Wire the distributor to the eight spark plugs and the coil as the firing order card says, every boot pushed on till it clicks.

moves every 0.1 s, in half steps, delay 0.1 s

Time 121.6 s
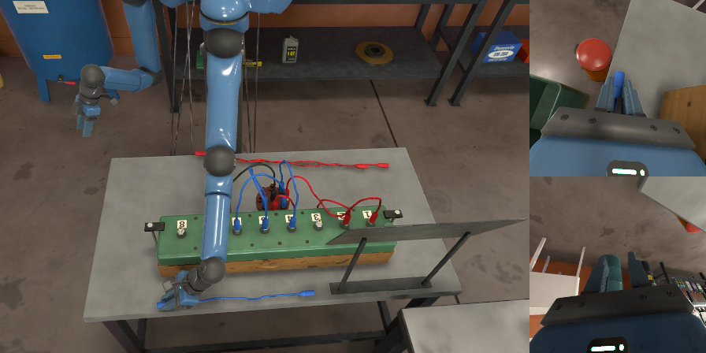C552 R350777511467591473563500423036e401768586 L441806362435575486478500598018e481735445

L500484500
L501476499
L501476501
L500480503
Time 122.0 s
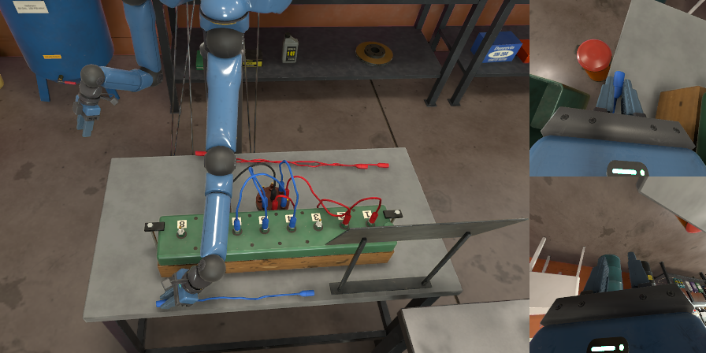C552 R350777511467591473563500423036e401768586 L441802362436575486478500598018e481736447

L500488500
hold
L500498500
hold
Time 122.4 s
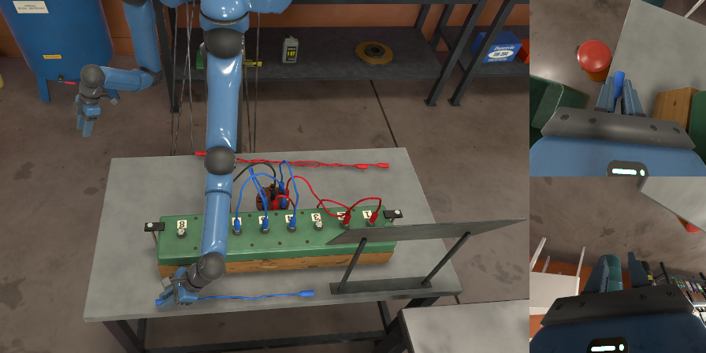C552 R350777511467591473563500423036e401768586 L441800362436575486478499598018e481738448

hold
hold
hold
R501496499499496501500 L493494498497504497500
R504496493499488501500 L485488495496512493500
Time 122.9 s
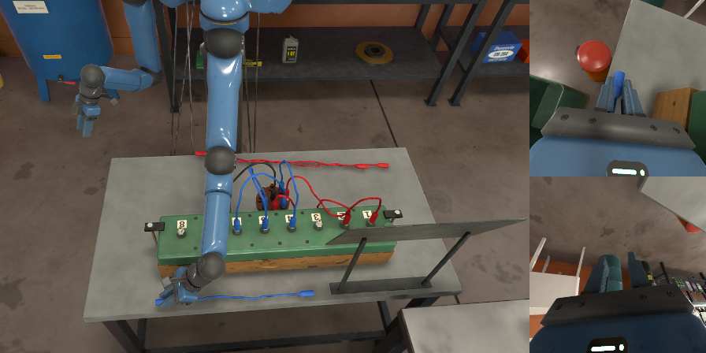C552 R350777511467590473564500423036e401768586 L441800362436575486479500598018e481738448

R507512485497476503500 L469484497493524487500
R510532476493462504500 L455482499490534481500
R515548469489450505500 L441482505486544477500
R521558464487442507500 L430484514482554476500
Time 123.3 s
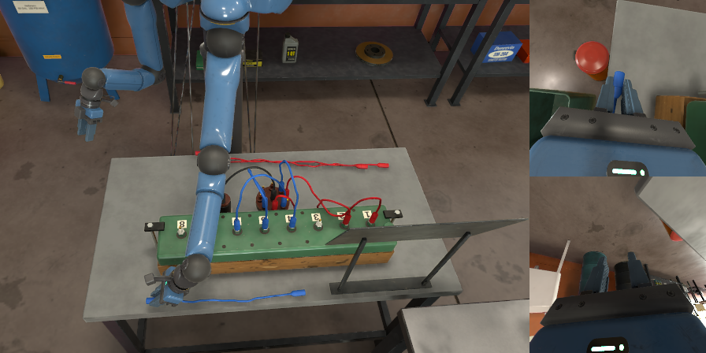C552 R352783506473588460583499444036e404768591 L431796362444583495505509599018e473730442

R526564461486440508500 L427486531482558476500
R529566458484440507500 L426488547482560478500
R530566460483440505500 L427492565485562481500
R530564462483444502500 L431496581489562483500
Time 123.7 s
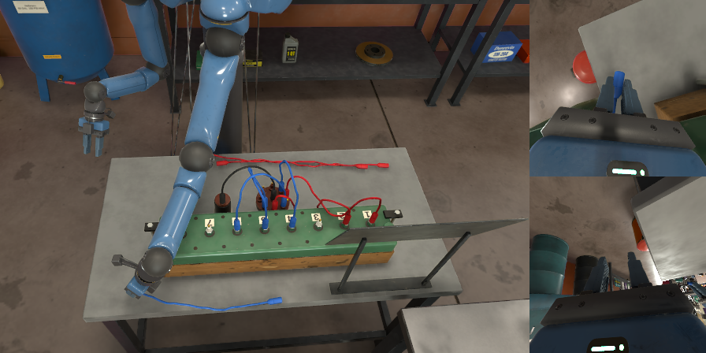C552 R357796498489582444598500480036e407767595 L417793370457590504545517588018e464728442

R525554471484456501500 L437498594489562483500
R517540478487468501500 L443498602489560483500
R510526487493480501500 L451500611489560483500
R506514494496490501500 L460500614489560486500
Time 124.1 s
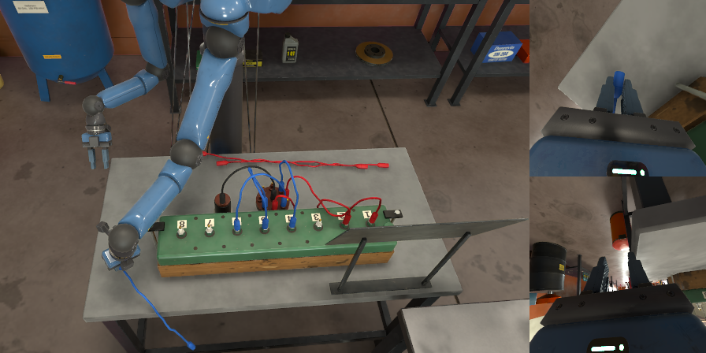C552 R362807492506576436599501510036e407768594 L403793391474596512581515556018e454737454

L468500617486560488500
R501500501 L478498618482560490500
R501500501 L492496616479560493500
L505494615477560497500
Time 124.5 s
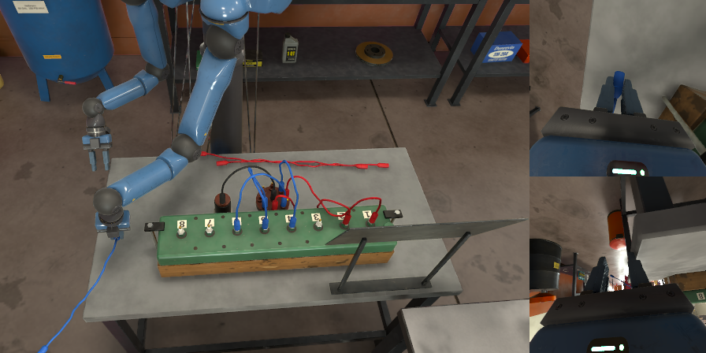C552 R362808492507575435599502513036e406768594 L397793420488599507599511505018e452753477

L521492608477560502500
L533490604477560505500
L545488596477560508500
L555488589479560512500
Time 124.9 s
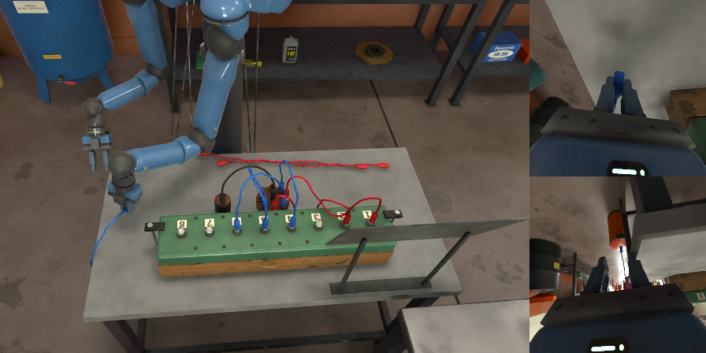C552 R362808492507575435599502513036e406768594 L403791440487599496593511464018e460762493

L562486582480560514500
L568486573480560514500
L569484564481562512500
L570484558483562511500
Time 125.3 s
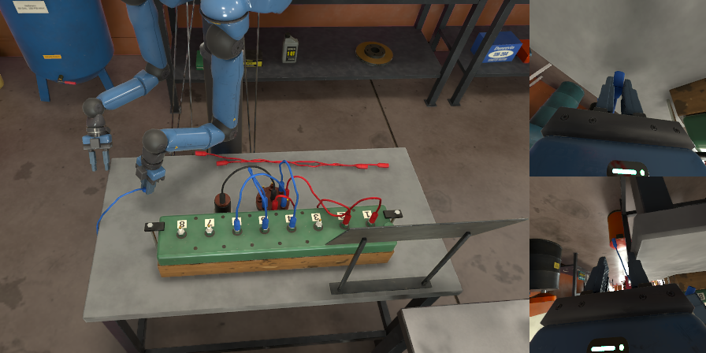C552 R362808492507575435599502513036e406768594 L417788457473596490565510425018e480768513

L567486549483560511500
L563488542484556510500
L553488532486546508500
L539492523489534505500
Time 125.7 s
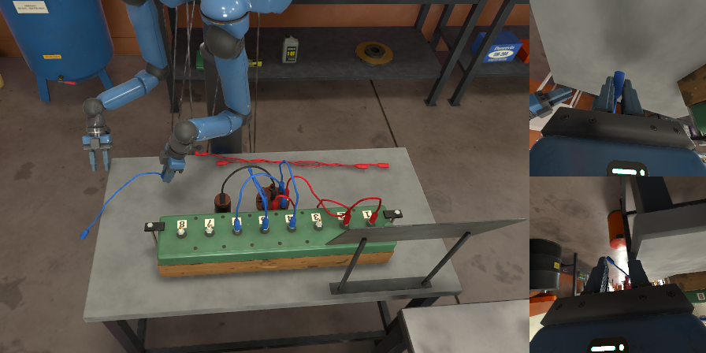C552 R362808492507575435599502513036e406768594 L432785468461592493526503404018e493766531

L522496512494520503500
L510498504499510501500
L504500501
hold
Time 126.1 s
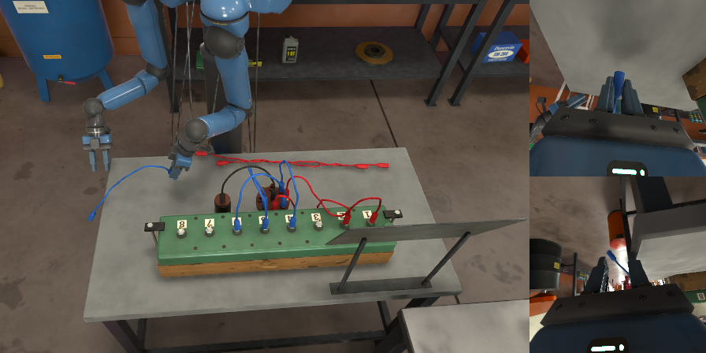C552 R362808492507575435599502513036e406768594 L436784470458591495513500401018e494765537

hold
hold
hold
L503498500
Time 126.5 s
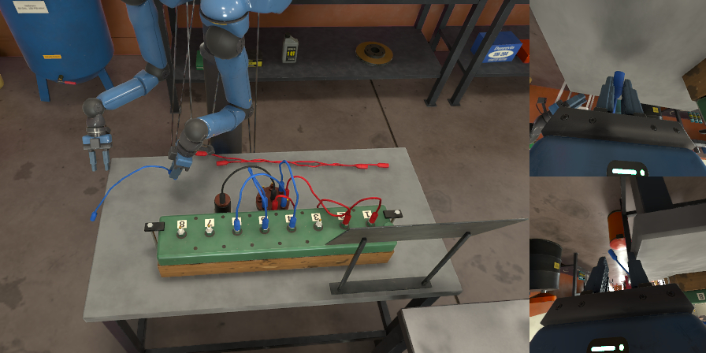C552 R362808492507575435599502513036e406768594 L436784470458591495513500401018e494765537

hold
hold
hold
hold
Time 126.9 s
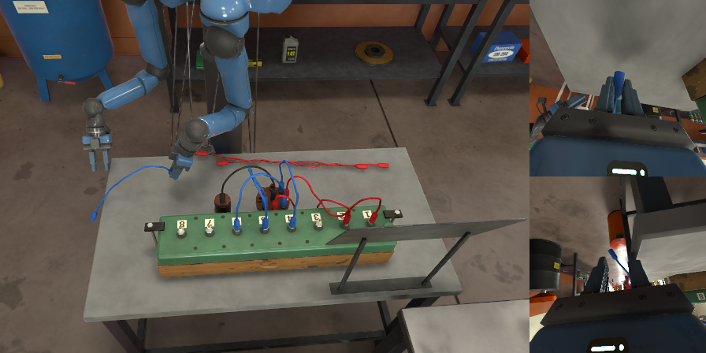C552 R362808492507575435599502513036e406768594 L436784470458591495513500401018e494765538

hold
R501496501 L500498500
R501488501e499490499 L500488500e501488501
R501474501e499474499 L501474501e501472501
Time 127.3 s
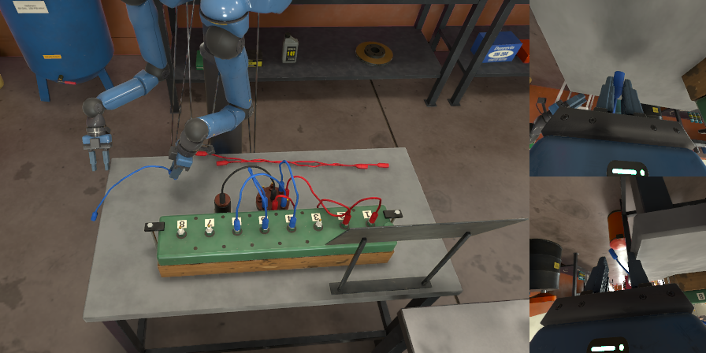C552 R362807492507576435599502513036e406767594 L436783470458591495513500401018e494764537

R501458501e499462499 L501460501e501462501
R500448500e499460499 L500450500e500460497
R500448500e499458499 L500446500e497460494
R499456499e499458499 L500454500e500458500
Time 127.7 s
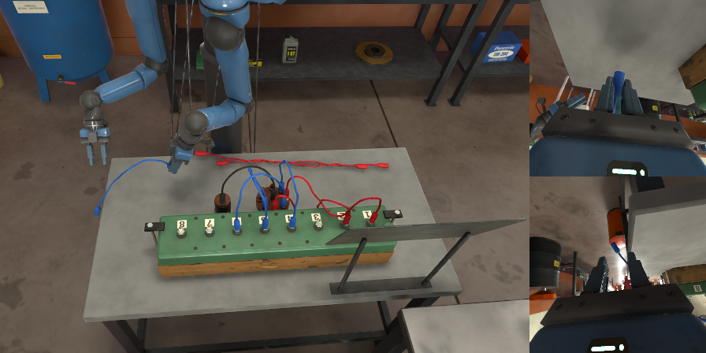C552 R362798492507575435599502513036e406760594 L436774470458591494513500401018e493758537

R500460500e499458499 L500458500e501458501
R500458500e499460499 L500458500e501458501
R500458500e500460500 L500460500e501458501
R500460500e499460499 L500460500e501458501
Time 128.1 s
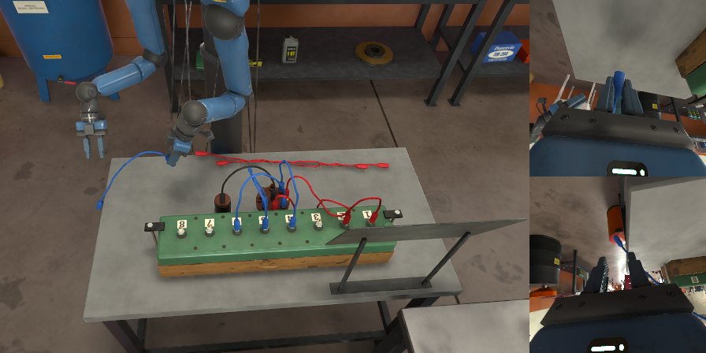C552 R362788492507575435599502513036e406749593 L436763470458591495513500401018e493746537

R500464500e500460500 L500462500e503458503
R500472500e500460500 L500472500e504458507
Re500476500 L500488500e504474507
hold
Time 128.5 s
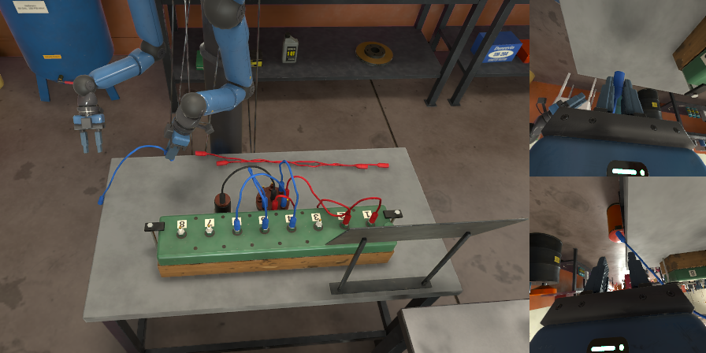C552 R362782492507575435599502513036e406741593 L436758470458591495513500401018e494738538

hold
L500496500
hold
hold
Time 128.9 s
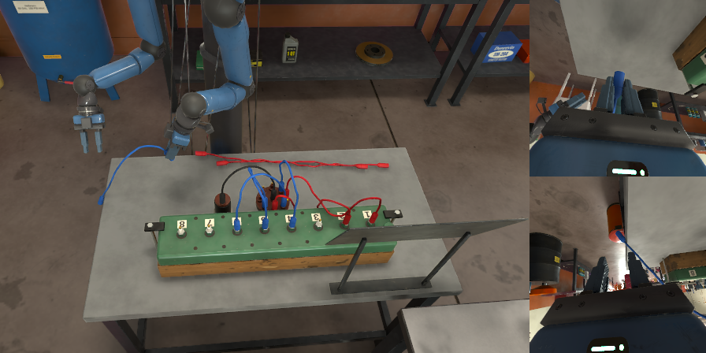C552 R362782492507575435599502513036e406741594 L436758470458591495513500401018e494738538

B498500506
B495499516
B491497528
L503498503499500501500 B487496539
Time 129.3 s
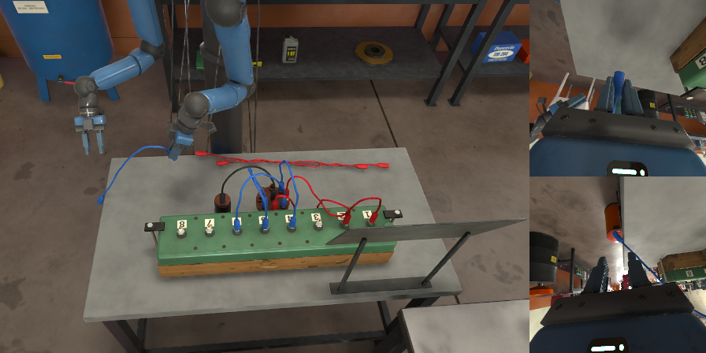C552 R365782490509575435599501516036e406741593 L440758470459591493516500401018e495738539

B484495550
B481494559
B479493566
B477492571
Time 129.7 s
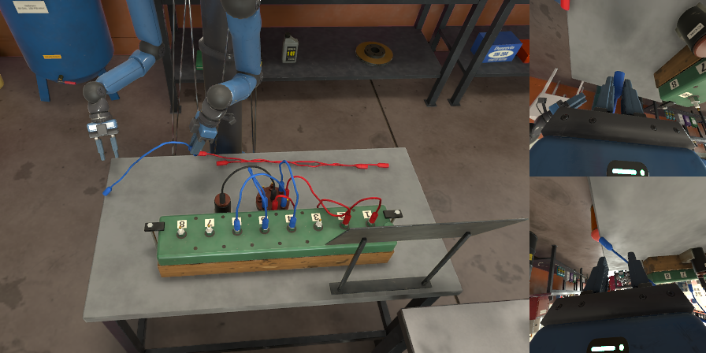C552 R384782483521575438594502534036e405741592 L461758478460591485534500406018e503738557

B477492575
B477491576
B477491575
B477492573
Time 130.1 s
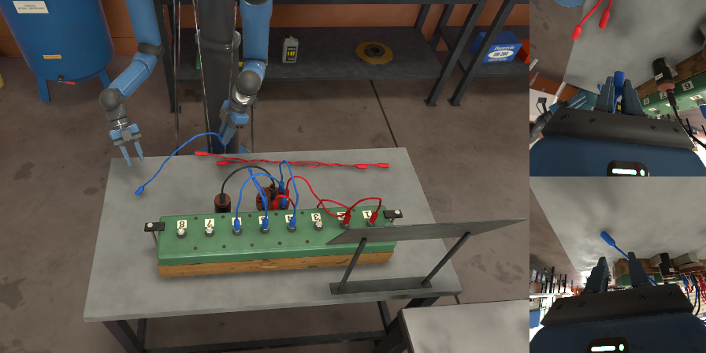C552 R409782480535575444584502555036e404741591 L485758493465591476555500417018e507738579

B479493569
B481494562
B483494554
B486496545
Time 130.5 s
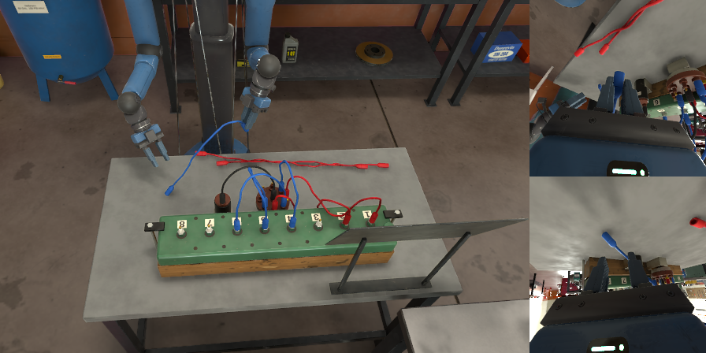C552 R428782481544575451573502569036e403741589 L500757507469591471569500427018e507738594

B490497534
B493498521
B497499510
hold
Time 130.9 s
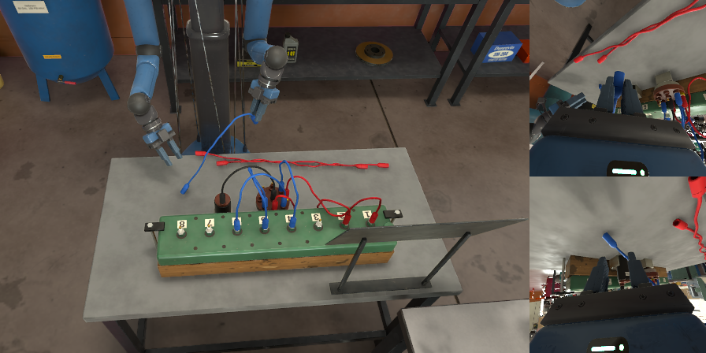C552 R437782483548575455566502575036e403741588 L507757516472591468575500434018e505738604

hold
hold
hold
hold
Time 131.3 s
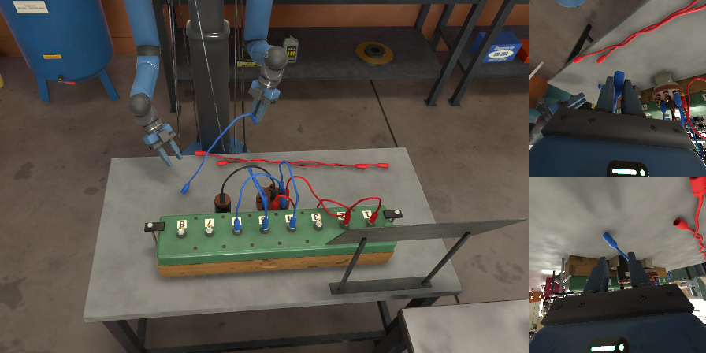C552 R437782482548575456566502575036e403741588 L507758515472591468575500434018e506738604

R500496503 L500488500
R501492501 L500480494500502503500
R503490503 L503484475501506507500
R506488506 L505498453504510513500
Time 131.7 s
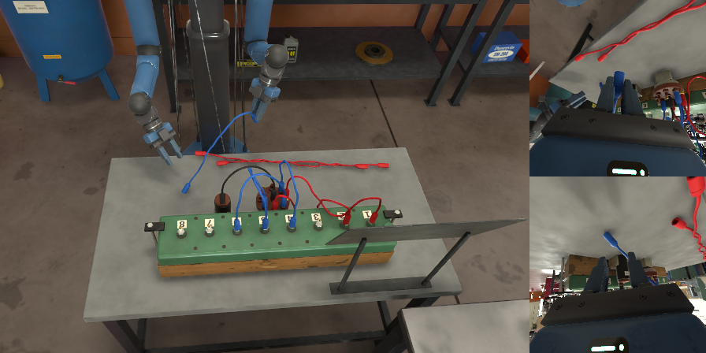C552 R437781483548575456566502575036e403741588 L507755514471590468574501433018e506739602

R510490513 L507528438505514520500
R515496522500498500500 L507550435502516523500
R518500524 L501530452490516521500
R518500524500498500500 L493496479478516518500
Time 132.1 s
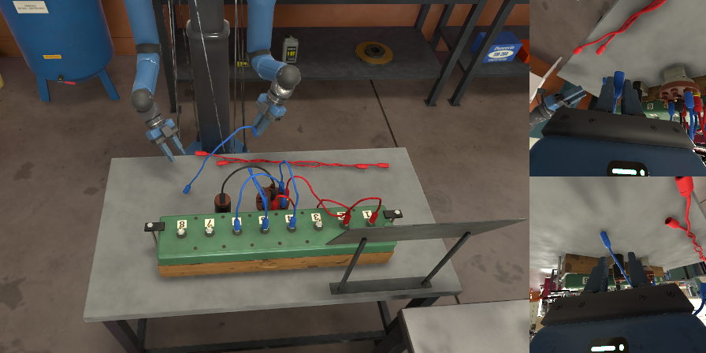C552 R441780487549575456566502575036e402741592 L508762500453584474564513424018e509742586

R517502523 L489466503470516518500
R515506519 L484448518467516518500
R513508507 L484450518471514519500
R509510497 L488462511478512518500
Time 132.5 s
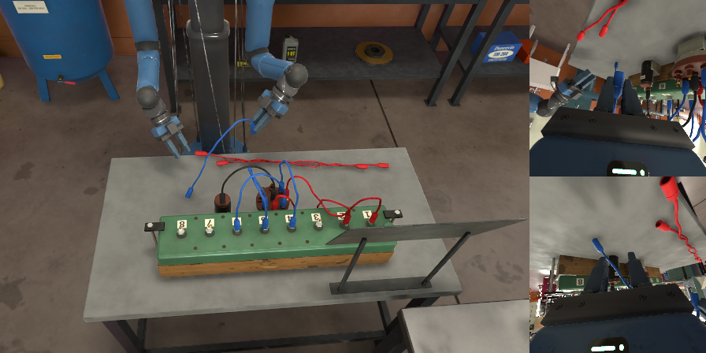C552 R444781490549575456565502576036e401740594 L505753502438569463554503416018e507741590

R506508494 L493478507487510512500
R504504496 L496488504494506506500
hold
hold
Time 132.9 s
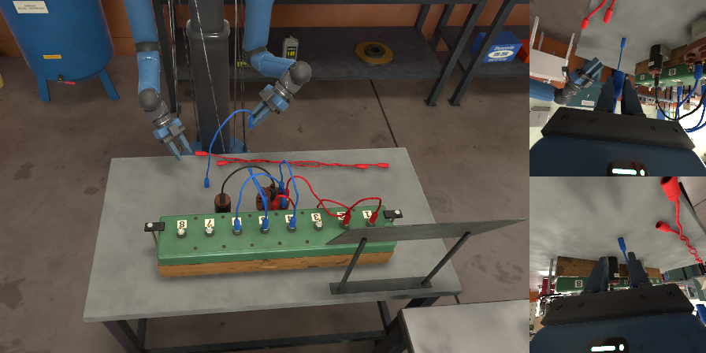C552 R445782489549576456565502576036e401740594 L504749503433563462549500413018e506741590

hold
hold
hold
L500500497
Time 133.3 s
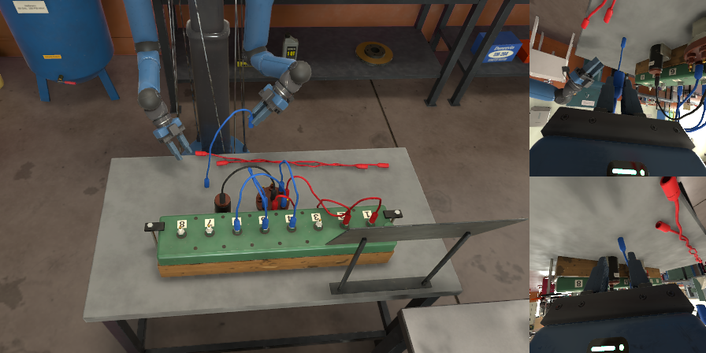C552 R445782490549575456565502576036e401741594 L504749503433563462549500413018e506741590

hold
hold
hold
R507506496500498500500
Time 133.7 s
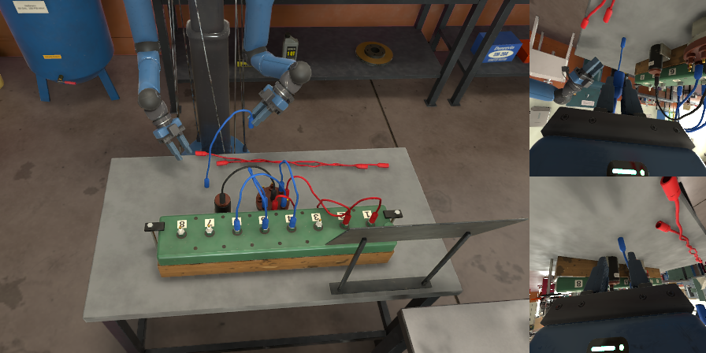C552 R445782490549575456565502576036e401741594 L504749503433563462550500413018e506741590

R514514489
R524526482499498501500
R534536478497496503500
R540538475497496503500
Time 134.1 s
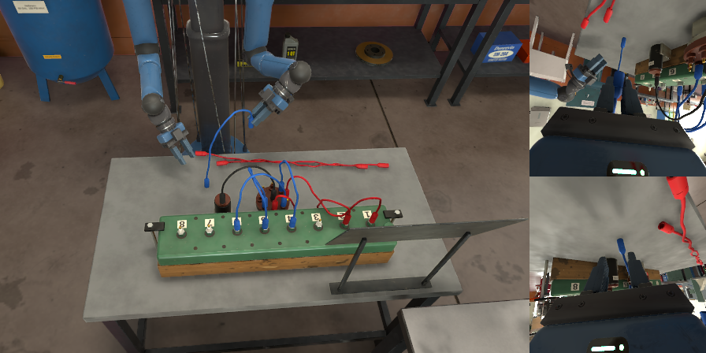C552 R450787486549575457563503577036e401741589 L504749503433563462550500413018e506741590

R539538474499496504500
R539540474497494503500
R537540475497492503500
R533540477494492506500
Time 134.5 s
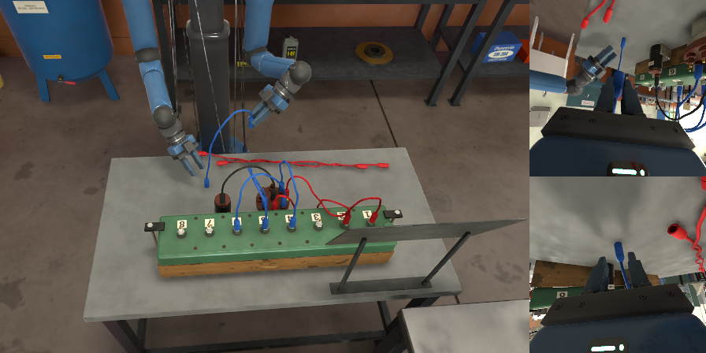C552 R458795481549576457560506580036e403742582 L504749503433563462550500413018e506741590

R530536479493490507464
R520526486496492504500
R510514490497494503500
hold
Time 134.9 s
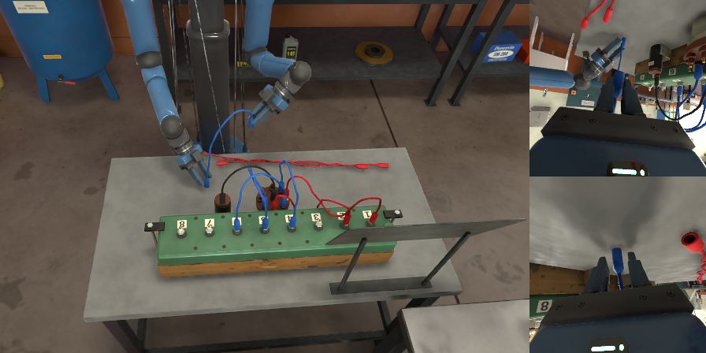C552 R463802477549576458555511583034e405742575 L504749503433563462550500413018e506741590

hold
hold
hold
R500496500
R500492500
